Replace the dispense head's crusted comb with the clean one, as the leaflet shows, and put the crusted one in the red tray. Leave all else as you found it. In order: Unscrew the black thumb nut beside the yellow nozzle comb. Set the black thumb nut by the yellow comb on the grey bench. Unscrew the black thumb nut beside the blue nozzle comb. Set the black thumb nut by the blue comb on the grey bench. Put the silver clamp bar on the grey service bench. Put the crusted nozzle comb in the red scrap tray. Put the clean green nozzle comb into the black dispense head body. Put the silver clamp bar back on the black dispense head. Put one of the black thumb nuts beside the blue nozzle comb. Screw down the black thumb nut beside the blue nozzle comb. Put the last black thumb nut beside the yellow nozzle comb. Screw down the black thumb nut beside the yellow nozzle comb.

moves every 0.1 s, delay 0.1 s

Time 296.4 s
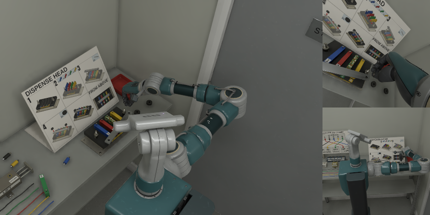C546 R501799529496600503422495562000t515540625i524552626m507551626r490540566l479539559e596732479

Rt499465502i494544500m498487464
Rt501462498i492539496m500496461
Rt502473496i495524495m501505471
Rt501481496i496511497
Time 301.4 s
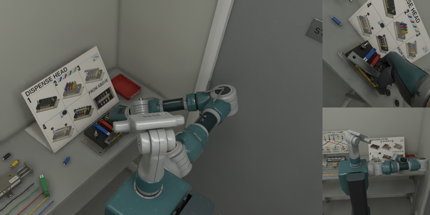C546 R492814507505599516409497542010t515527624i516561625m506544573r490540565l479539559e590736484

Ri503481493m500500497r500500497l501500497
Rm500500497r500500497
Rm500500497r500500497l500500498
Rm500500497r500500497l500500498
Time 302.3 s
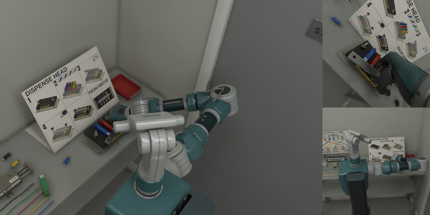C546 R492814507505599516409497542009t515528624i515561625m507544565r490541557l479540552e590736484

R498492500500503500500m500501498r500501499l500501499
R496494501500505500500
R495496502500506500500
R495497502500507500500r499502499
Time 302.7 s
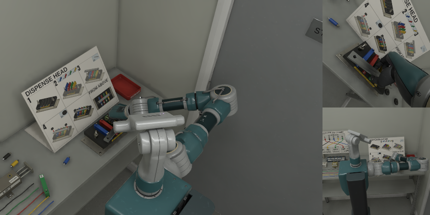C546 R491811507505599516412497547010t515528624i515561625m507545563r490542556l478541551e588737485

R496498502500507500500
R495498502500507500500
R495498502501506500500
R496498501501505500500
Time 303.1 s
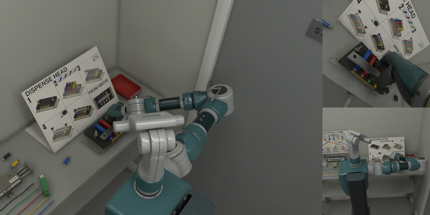C546 R489811509507599515417497555010t515528624i515561625m507545563r490543556l478542551e586739487

R498498500500504500500
hold
hold
hold
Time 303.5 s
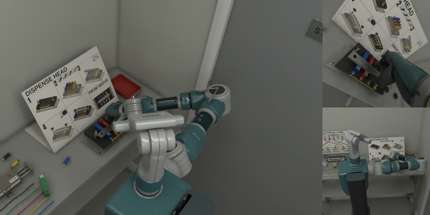C546 R488810510508599515419497559010t515528624i515561625m507545563r490543556l478542551e585740488

hold
hold
R500488500501501498500
R502478504501503495500
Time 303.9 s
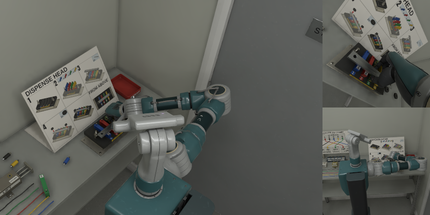C546 R488810510508599515419498559010t515528624i515561625m507545563r490543556l478542551e585740488

R510475516501503495500
R520481529501502496500
R529488540501502498500
R532495544
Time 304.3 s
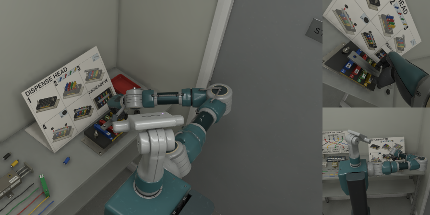C546 R494802518515598516421502562010t515528624i515561625m507545563r490543556l478542551e588737485

R533498546
R533498546e513496491
R533498546
R532501545500501500500
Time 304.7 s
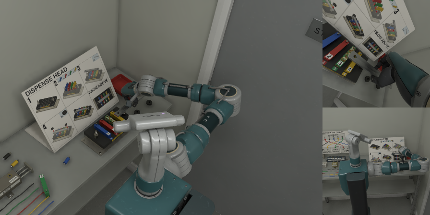C546 R507801538515598516422502562010t515528624i515561625m507545563r490543556l478542551e593734481

R529513539
R523527530
R513539517501500500500
R505541506
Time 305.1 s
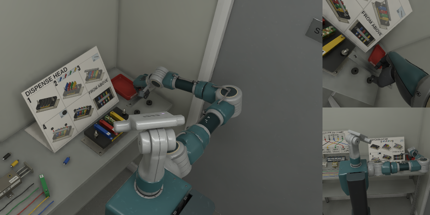C546 R518809553515598515422502563010t515528624i515561625m507545563r490543556l478542551e592735483

R500533498
R499521497
R499510498
R500503498
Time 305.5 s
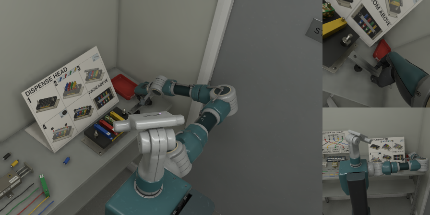C546 R518821554515598516422502563010t515528624i515561625m507545563r490543556l478542551e589737485

hold
hold
hold
R500505498499500502500
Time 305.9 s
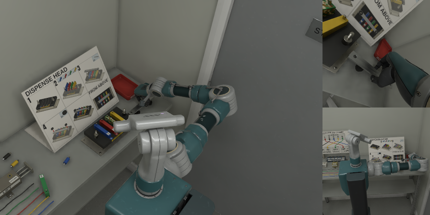C546 R518822554515598516422502563010t515528624i515561625m507545563r490543556l478542551e589737485

R500512498499499504500
R500514498499499503500
R500510498
R499505497
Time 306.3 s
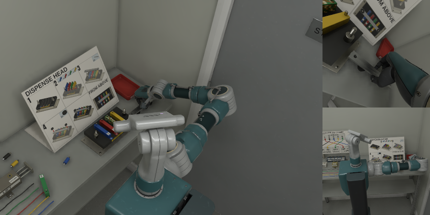C546 R518827554512598514422500562010t515528624i515561625m507545563r490543556l478542551e588738486

hold
hold
hold
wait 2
Rt501510497i502490497
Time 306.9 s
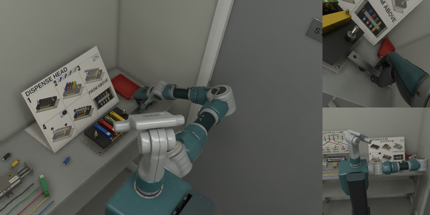C546 R518827554512598514422500562011t515527624i515562625m507545563r490543556l478542551e588738486

Rt500501500i500499500
Rt500499500i500501500
Rt500499500i500502500
Rt500498500i500502500
Rt500498500i500502500
Rt500492500i499509500m500499504r500498504l500499503
Rt500488500i499514500r500499504
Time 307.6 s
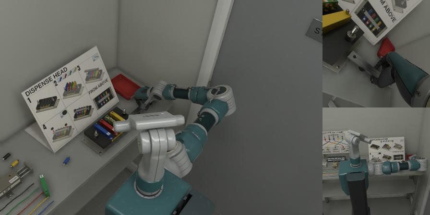C546 R518827554512598514422500562017t515523624i515567626m507544564r490542557l478541552e588738486

Ri500513500m500498507r500498507l501498506
Rm500499507r500500504
Rm500500506r500500503l500500503
Rr500500502l500500502
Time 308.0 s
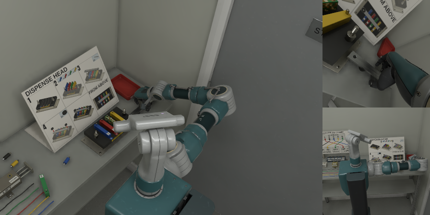C546 R518827554512598514422500562033t515513624i515580626m507543572r490541563l478539557e588738486

Rr500500502
Rm500500501
Rr500499501l501500501
Rr500499501
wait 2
R500494498
R500485498
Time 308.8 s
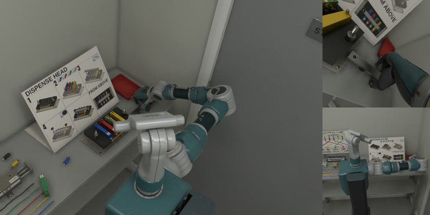C546 R518827554512598514422500562033t515513624i515580626m507543574r490540566l479539559e588738486

R500475498
R500470498
R501471498
R500478498
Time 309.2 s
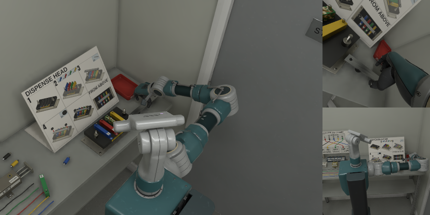C546 R518817554511598515422500562033t515513624i515580626m507543574r490540566l479539559e591735483

R500486498
hold
hold
hold
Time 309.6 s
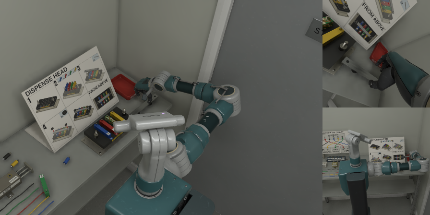C546 R518813554512598514422500562033t515513624i515580626m507543574r490540566l479539559e592735483

Ri500502500m500500501
Rt500494501i502508501m499501512
Rt500485501i505517501m498513533
Rt500479499i506520499m499544546
Rt501482498i506516498m501557536
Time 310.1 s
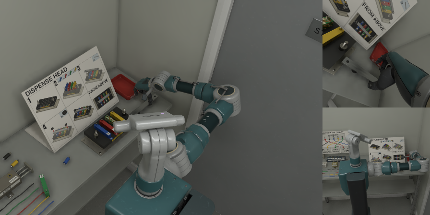C546 R518813554512598514422500562064t515499625i520597626m505558610r490540566l479539559e592735483

Rm502547515
Ri502503499m501524502
Rm500509499
hold
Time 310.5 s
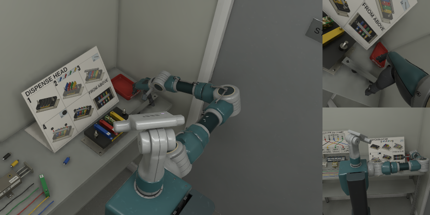C546 R518813554512598514422500562096t515488623i523603625m506606626r490540566l479539559e592735483

R500492498t500505501i501495500m500494499
R500481498500499500500t500510501i501490500m500488500
R497472494500495500500t499513501i500491500m500488500
R493470489501488501500t499513500i500494498m500487500
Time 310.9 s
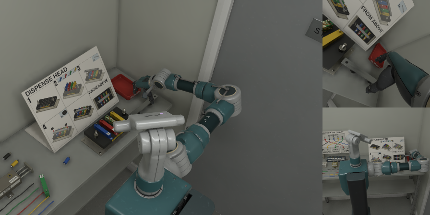C546 R518807553511598515420500560081t515498624i524593626m506595625r490540566l479539559e593734481

R489477484501483501500t500512500i500493499m500488500
R487489482501481501500t500512500i500489500m500488500
R486497481501480501500t500512500i500488500m500488500
R486500481501480501500t500511500i500488500m500488500
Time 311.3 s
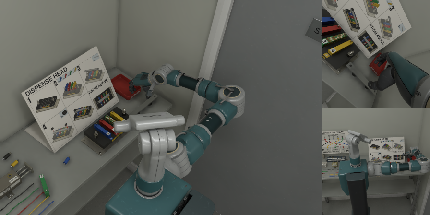C546 R513801547505598518407498537052t515513625i524581626m506580625r490540566l479539559e595733480

R486499482501480501500t500509500i500488500m500488500
R486500481501480501500t500509500i500488500m500488500
R486499482501480501500t500509500m500495500
R486500481501480501500t500503500i500494500m500496500
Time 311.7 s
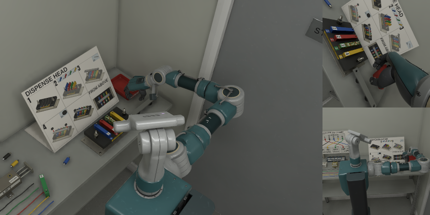C546 R507801540499598520401497510026t515525625i524567626m506566625r490540566l479539559e594734481

R486499482501479501500t500504500m500498500
R486499482500479501500
R487499482500480501500t501509498i499496499m500496499r500500499l500500499
R487500482501480501500t500502500i500499500m500499500r500500501l500499500
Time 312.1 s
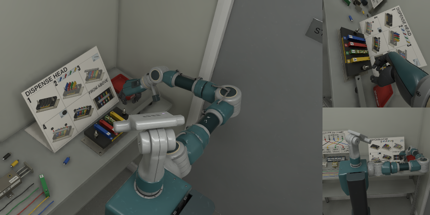C546 R501801533491598519402495481018t515530624i523563625m506563625r490540565l479539559e592735483

R486500482501480501500r500500501
R486499482501480501500l500500501
R486499482501480501500i500501500m500501500
R487499482501480501500
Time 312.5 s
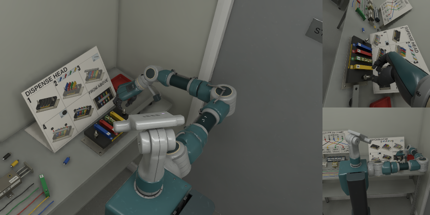C546 R495801526484597517412494454018t515530625i524563626m506563625r490540566l479539560e588738486

R486500482501480501500
R486499482501480501500
R487502483501481501500
R488506485501482501500
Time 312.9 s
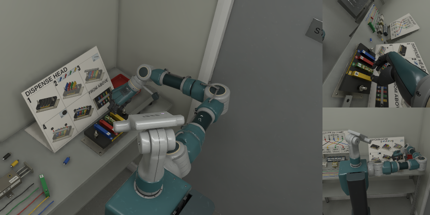C546 R489801519478597513428493431019t515530625i524564625m506564625r490540566l479539560e582740489

R491512488500486501500
R495515492500492500500
R499513496
R500505498
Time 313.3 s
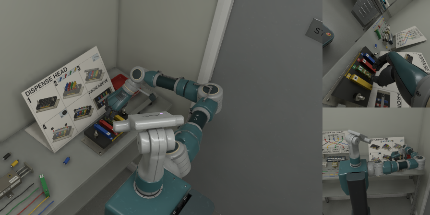C546 R486807516476597510438493422019t515530625i524564625m506564625r490540566l479539560e578743491

hold
R500499498
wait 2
R500505498
R501512498
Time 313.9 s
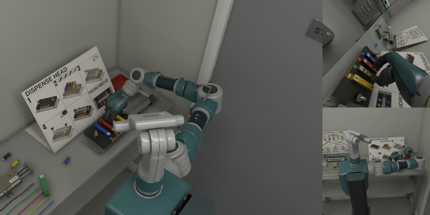C546 R486807516476597510438493422019t515530625i524564625m506564625r490540566l479539560e578743491

R501516498501499499500
R501516498
R501514498e496500503
R501510498
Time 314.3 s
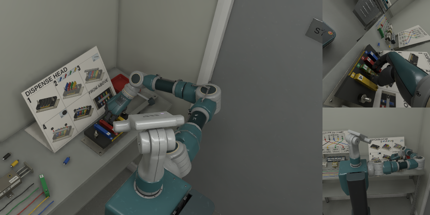C546 R486814515477597511439494421019t515530625i524564625m506564625r490540566l479539560e576744492

R500504499
R500503498500500499500
R500502498
Ri501503501
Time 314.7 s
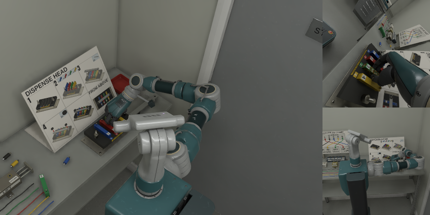C546 R487815516477597511439494421016t515530624i523562625m506562624r490540566l479539560e576744492

Rt500499500m501503502
hold
Rt500503500i500499500m501500501
Rt500505500i500495500m500496501
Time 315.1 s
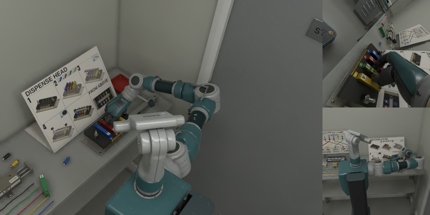C546 R486815516477597511439494421016t515531624i524562625m506562625r490540566l479539560e576744492

Rt500505500
Rt500500499i500495500m500502500
Rt501512496i499496498m500497498r500500499l500500499
Rt503523492i498492496m499492496r500500497l501500497
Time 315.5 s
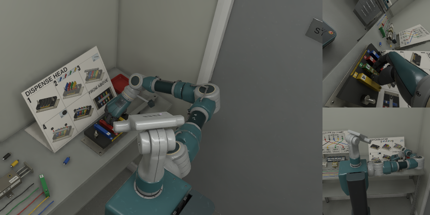C546 R486815516477597511439495421013t515531625i524559626m506560625r490540566l478539560e576744492

Rt504530488i497488495m499488495
Ri498487495r500500497l501501497
Rr500500497l501500497
Rr500500497l501500498
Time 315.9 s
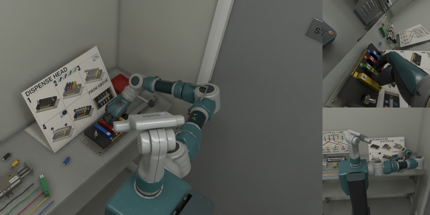C546 R486815516477597511439495421010t515534624i524559625m506559625r490540563l479540556e576744492

R500499498r500500497l500500498
R501492498
R500483498m500488494r500501497l500500498
R500473498
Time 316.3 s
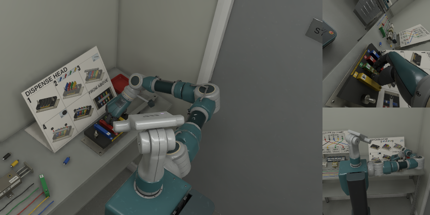C546 R486814516478597511439495421010t515534624i524559625m506559625r490540560l479540554e577743492

R501467499500501500500m499487494r500501498l500501498
R503464504500505500500
R506466509500511500500
R509478513500516500500r500501499l500501499
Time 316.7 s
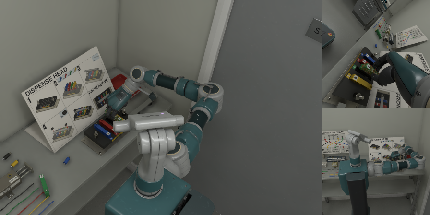C546 R487801517478597512435495424010t515534624i524559625m506559625r490541557l478540552e580741490

R510491514500518500500
R511499515500519500500
R511500516501519500500t503527489r499501499
R512499515501520500500
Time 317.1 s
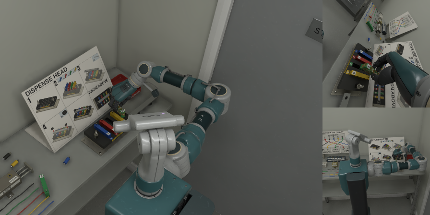C546 R491797524482597517418495443010t515534624i524559625m506559625r490542556l478541551e586738487

R512498515501520500500
R511498515500520500500
R511499515500519500500
R511500515500519500500
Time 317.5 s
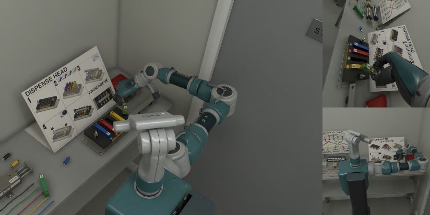C546 R496797531488597522405495469010t515534624i524559625m506559625r490543556l478541551e590737484

R511499515501519500500
R511499515501519500500
R511499515501520500500
R511499515500520500500
